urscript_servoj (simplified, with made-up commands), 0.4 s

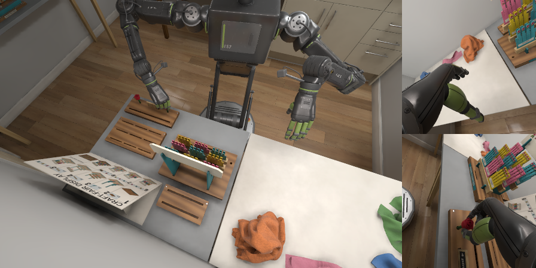R joints 53 95 -78 124 98 -33 -32, 335 -325 75, 2 0 -100, 64 77 1, 10, tips 15 30 124, 15 67 125, 7 43 68, -10 40 60, -21 40 55. L joints 52 56 -31 129 57 -102 50, 435 249 235, 0 0 -100, -100 0 0, 96, tips 15 12 123, 21 -106 124, 4 -106 125, -13 -107 122, -28 -104 102. Torso joints 416. Base. Camera 870 13 876, -45 -13 -88, -21 98 -3
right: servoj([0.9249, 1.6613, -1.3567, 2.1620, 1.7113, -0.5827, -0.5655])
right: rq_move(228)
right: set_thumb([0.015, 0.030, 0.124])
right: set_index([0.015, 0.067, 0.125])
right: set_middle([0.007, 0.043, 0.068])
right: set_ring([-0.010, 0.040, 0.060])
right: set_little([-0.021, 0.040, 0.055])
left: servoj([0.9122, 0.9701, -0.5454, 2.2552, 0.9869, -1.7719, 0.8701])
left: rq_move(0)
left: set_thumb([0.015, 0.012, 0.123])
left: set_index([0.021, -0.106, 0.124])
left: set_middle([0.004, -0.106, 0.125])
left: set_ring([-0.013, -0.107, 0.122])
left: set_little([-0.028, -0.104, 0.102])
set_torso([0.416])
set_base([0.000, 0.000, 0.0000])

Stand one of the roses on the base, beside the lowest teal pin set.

right: servoj([0.9560, 1.6802, -1.3071, 2.1913, 1.7305, -0.6459, -0.5314])
right: rq_move(255)
right: set_thumb([0.016, 0.038, 0.122])
right: set_index([0.017, 0.057, 0.122])
right: set_middle([0.007, 0.043, 0.064])
right: set_ring([-0.010, 0.041, 0.058])
right: set_little([-0.021, 0.041, 0.052])
set_base([0.000, 0.000, 0.0003])
